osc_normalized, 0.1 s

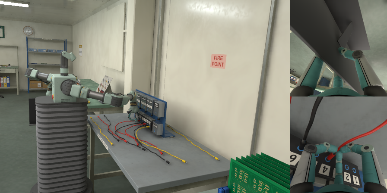R 605 -183 41, 15 2 -99, -10 100 1, 5, tips 0 -12 133, 11 7 131, -6 5 133. L -65 678 51, -2 25 -97, 3 -97 -25, 0, tips 0 7 146, 5 -6 146, -4 -6 145. Base. Camera -179 -2113 650, 40 90 -18, 91 -40 6

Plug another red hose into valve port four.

[0.002, 0.000, -0.002, 0.000, 0.000, 0.000, 1.00, 0.000, 0.011, -0.007, -0.007, -0.003, -0.003, 0.007, -0.003, -0.006, 0.000, 0.000, 0.000, 0.000, 0.000, 0.000, 0.19, 0.000, 0.000, 0.000, 0.000, 0.000, 0.000, 0.000, 0.000, 0.000, 0.000, 0.000, 0.000]
